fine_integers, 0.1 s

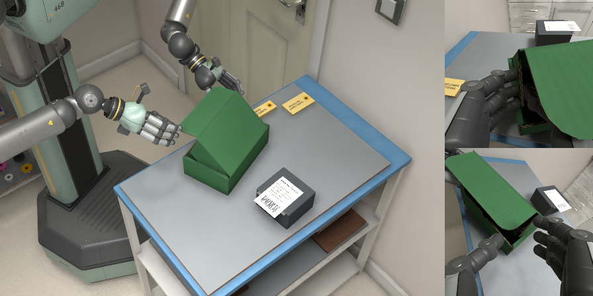R 441 -47 977, 70 47 -53, 69 -63 36, 40, tips 0 -30 145, 23 28 146, 0 28 147, -23 28 147. L 502 181 909, 89 -14 -44, -20 -97 -11, 0, tips 0 11 145, 23 -9 146, 0 -6 146, -23 -3 144. Base. Camera 1091 -815 2137, -33 53 -78, 85 53 0
44060,-4714,97701,-23398,-13225,-14837,3982,0,-2976,14521,2303,2763,14645,0,2776,14667,-2303,2764,14665,50247,18143,90867,26267,-3615,16504,0,0,1102,14500,2303,-861,14572,0,-552,14639,-2303,-331,14410,0,0,0

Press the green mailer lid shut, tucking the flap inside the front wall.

44339,-2958,99329,-22319,-15510,-14251,3983,0,-2993,14515,2303,2719,14638,0,2826,14659,-2303,2723,14658,50269,17917,90649,26329,-3872,16380,0,0,-141,13882,2303,-327,14507,0,275,14267,-2303,-273,14445,5,-1,1
